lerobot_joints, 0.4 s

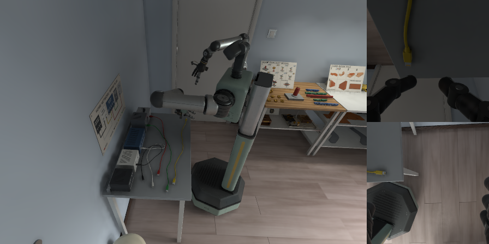R joints -9 119 33 141 -64 21 -133, 411 -277 309, 30 13 -95, 43 -91 0, 126, tips 0 -75 145, 23 74 147, 0 74 147, -23 74 147. L joints 96 27 -113 123 -44 -16 14, 418 -31 83, 14 -43 -89, 96 27 2, 26, tips 0 22 145, 23 -101 131, 0 -21 146, -23 -103 129. Torso joints 675. Base. Camera -70 1124 1016, 29 -72 -63, -91 -41 5
{"right_j1.pos": -8.6, "right_j2.pos": 118.6, "right_j3.pos": 33.0, "right_j4.pos": 140.6, "right_j5.pos": -64.3, "right_j6.pos": 21.4, "right_j7.pos": -133.5, "right_grip.pos": 100, "right_thumb_x.pos": 0.0, "right_thumb_y.pos": -75.3, "right_thumb_z.pos": 145.1, "right_index_x.pos": 23.0, "right_index_y.pos": 73.6, "right_index_z.pos": 146.7, "right_middle_x.pos": 0.0, "right_middle_y.pos": 73.6, "right_middle_z.pos": 146.7, "right_ring_x.pos": -23.0, "right_ring_y.pos": 73.6, "right_ring_z.pos": 146.7, "left_j1.pos": 95.9, "left_j2.pos": 27.2, "left_j3.pos": -113.2, "left_j4.pos": 123.4, "left_j5.pos": -43.8, "left_j6.pos": -16.0, "left_j7.pos": 14.4, "left_grip.pos": 20, "left_thumb_x.pos": 0.0, "left_thumb_y.pos": 22.3, "left_thumb_z.pos": 144.5, "left_index_x.pos": 23.0, "left_index_y.pos": -100.9, "left_index_z.pos": 130.7, "left_middle_x.pos": 0.0, "left_middle_y.pos": -21.2, "left_middle_z.pos": 146.2, "left_ring_x.pos": -23.0, "left_ring_y.pos": -102.6, "left_ring_z.pos": 129.2, "t1.pos": 674.9, "forward.pos": 0.0, "left.pos": 0.0, "turn_left.pos": 0.0}

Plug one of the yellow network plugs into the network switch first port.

{"right_j1.pos": -8.5, "right_j2.pos": 118.8, "right_j3.pos": 33.1, "right_j4.pos": 140.5, "right_j5.pos": -64.3, "right_j6.pos": 21.6, "right_j7.pos": -133.4, "right_grip.pos": 100, "right_thumb_x.pos": 0.0, "right_thumb_y.pos": -75.3, "right_thumb_z.pos": 145.1, "right_index_x.pos": 23.0, "right_index_y.pos": 73.6, "right_index_z.pos": 146.8, "right_middle_x.pos": 0.0, "right_middle_y.pos": 73.6, "right_middle_z.pos": 146.8, "right_ring_x.pos": -23.0, "right_ring_y.pos": 73.6, "right_ring_z.pos": 146.8, "left_j1.pos": 92.5, "left_j2.pos": 22.4, "left_j3.pos": -114.7, "left_j4.pos": 119.9, "left_j5.pos": -40.8, "left_j6.pos": -13.2, "left_j7.pos": 2.6, "left_grip.pos": 21, "left_thumb_x.pos": 0.0, "left_thumb_y.pos": 22.1, "left_thumb_z.pos": 144.5, "left_index_x.pos": 23.0, "left_index_y.pos": -102.9, "left_index_z.pos": 128.8, "left_middle_x.pos": 0.0, "left_middle_y.pos": -20.7, "left_middle_z.pos": 146.2, "left_ring_x.pos": -23.0, "left_ring_y.pos": -102.0, "left_ring_z.pos": 129.5, "t1.pos": 674.0, "forward.pos": 0.0, "left.pos": 0.0, "turn_left.pos": 0.0}
